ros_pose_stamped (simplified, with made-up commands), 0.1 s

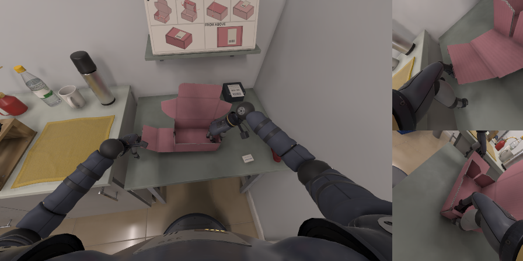R 511 -125 42, 1 -3 -100, 2 100 -3, 4, tips 15 35 125, 23 53 123, 5 56 120, -10 43 53, -22 41 52. L 488 262 30, 0 -3 -100, -100 -9 0, 68, tips 15 -5 124, 23 -88 126, 6 -88 125, -10 -40 66, -21 -39 59. Base. Head -3 54. Camera 119 -4 672, 59 -3 -81, -5 -100 0
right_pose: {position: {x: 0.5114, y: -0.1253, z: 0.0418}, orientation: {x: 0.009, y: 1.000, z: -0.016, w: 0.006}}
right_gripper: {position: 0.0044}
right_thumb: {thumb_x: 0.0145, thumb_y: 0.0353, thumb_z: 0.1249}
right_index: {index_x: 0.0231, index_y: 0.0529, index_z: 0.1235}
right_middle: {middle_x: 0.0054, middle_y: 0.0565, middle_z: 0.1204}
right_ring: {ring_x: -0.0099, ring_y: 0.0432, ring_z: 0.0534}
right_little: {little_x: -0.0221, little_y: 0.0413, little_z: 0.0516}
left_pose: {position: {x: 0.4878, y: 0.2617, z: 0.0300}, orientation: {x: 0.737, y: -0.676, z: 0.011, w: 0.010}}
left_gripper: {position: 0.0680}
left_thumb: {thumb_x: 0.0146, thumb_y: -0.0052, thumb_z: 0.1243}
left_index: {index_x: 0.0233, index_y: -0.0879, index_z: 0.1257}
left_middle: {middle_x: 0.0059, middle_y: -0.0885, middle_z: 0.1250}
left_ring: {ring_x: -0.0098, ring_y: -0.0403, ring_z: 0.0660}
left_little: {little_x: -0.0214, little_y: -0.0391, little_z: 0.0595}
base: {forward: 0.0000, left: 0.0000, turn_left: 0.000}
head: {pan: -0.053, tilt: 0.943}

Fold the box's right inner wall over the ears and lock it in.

right_pose: {position: {x: 0.5102, y: -0.1244, z: 0.0297}, orientation: {x: 0.009, y: 1.000, z: -0.014, w: -0.009}}
right_gripper: {position: 0.0000}
right_thumb: {thumb_x: 0.0196, thumb_y: 0.0730, thumb_z: 0.1047}
right_index: {index_x: 0.0205, index_y: 0.0415, index_z: 0.1181}
right_middle: {middle_x: 0.0055, middle_y: 0.0563, middle_z: 0.1204}
right_ring: {ring_x: -0.0104, ring_y: 0.0437, ring_z: 0.0561}
right_little: {little_x: -0.0216, little_y: 0.0414, little_z: 0.0519}
left_pose: {position: {x: 0.4897, y: 0.2620, z: 0.0283}, orientation: {x: 0.737, y: -0.676, z: 0.010, w: 0.011}}
left_gripper: {position: 0.0682}
left_thumb: {thumb_x: 0.0147, thumb_y: -0.0053, thumb_z: 0.1243}
left_index: {index_x: 0.0233, index_y: -0.0881, index_z: 0.1257}
left_middle: {middle_x: 0.0059, middle_y: -0.0886, middle_z: 0.1250}
left_ring: {ring_x: -0.0099, ring_y: -0.0403, ring_z: 0.0661}
left_little: {little_x: -0.0209, little_y: -0.0393, little_z: 0.0588}
base: {forward: -0.0001, left: 0.0000, turn_left: 0.000}
head: {pan: -0.054, tilt: 0.943}
